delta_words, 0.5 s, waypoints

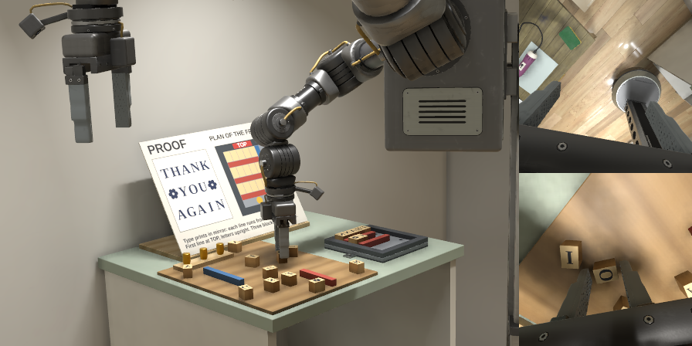R 27 584 1907, -1 100 0, 18 0 -98, 38. L -210 164 1119, 0 100 0, 26 0 97, 110. Camera 621, -1 21 98, 100 4 0

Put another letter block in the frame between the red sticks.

R right 0 ccw 1 close 38 L left 1 away 1 tipaway 0
